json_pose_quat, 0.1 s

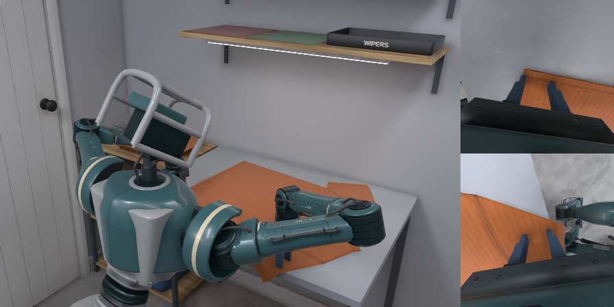R 336 -220 814, -1 0 -100, -100 -1 1, 37. L 401 307 814, 0 0 -100, 100 -1 0, 44. Base. Camera -613 -770 1601, 72 58 -38, 63 -77 2
{"right": {"position": [0.336, -0.220, 0.814], "rotation": [0.003, 0.710, -0.704, -0.005], "gripper": 0.037}, "left": {"position": [0.401, 0.307, 0.814], "rotation": [0.001, -0.710, -0.704, 0.001], "gripper": 0.044}, "base": [0.000, 0.000, 0.000]}

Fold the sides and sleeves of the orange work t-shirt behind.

{"right": {"position": [0.336, -0.220, 0.812], "rotation": [0.005, 0.710, -0.704, -0.007]}, "left": {"position": [0.401, 0.307, 0.810], "rotation": [0.002, -0.710, -0.705, 0.003]}}
